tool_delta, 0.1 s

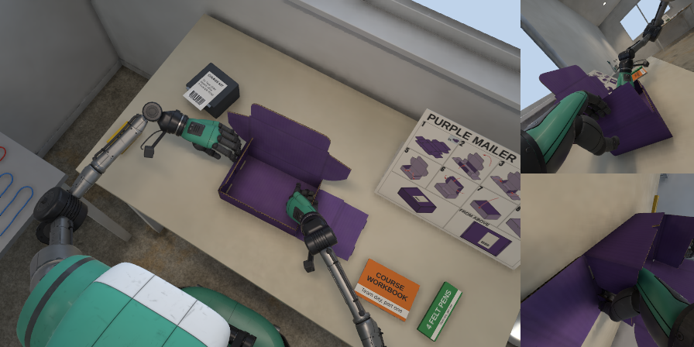R 129 1180 363, 46 68 57, -87 23 43, 0, tips 15 32 125, 21 45 124, 5 45 122, -12 46 120, -28 87 110. L -106 1082 462, 51 85 -17, -80 53 28, 46, tips 15 -16 124, 21 -76 126, 4 -78 125, -12 -78 122, -28 -80 109. Base. Camera 1197, -1 93 36, 100 1 0

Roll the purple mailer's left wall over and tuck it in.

R510502509501501499500t504531487i498487494m499499500r501499499l501501500 L499500502500500499501t500500500i500498500m500500500r500500500l500500500 B500500500
